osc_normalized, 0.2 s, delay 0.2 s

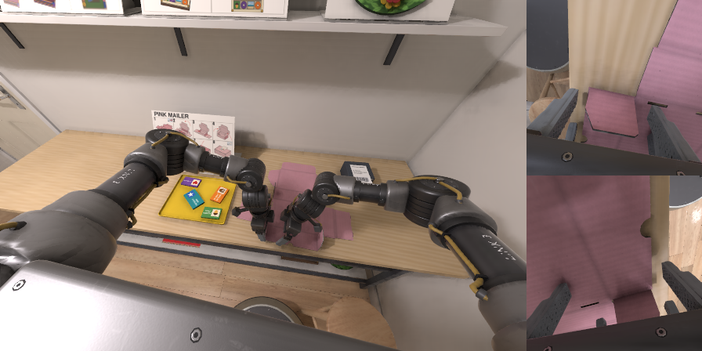R 441 2 24, -7 37 -93, -100 1 8, 110. L 428 67 40, -1 -15 -99, 100 -2 0, 84. Base. Head 11 49. Camera 127 15 700, 65 13 -75, 19 -98 0

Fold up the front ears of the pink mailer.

[0.001, 0.001, -0.008, 0.000, 0.000, 0.000, -1.00, 0.036, 0.003, 0.002, 0.000, 0.000, 0.000, -0.53, 0.000, 0.000, 0.000, 0.000, 0.000]
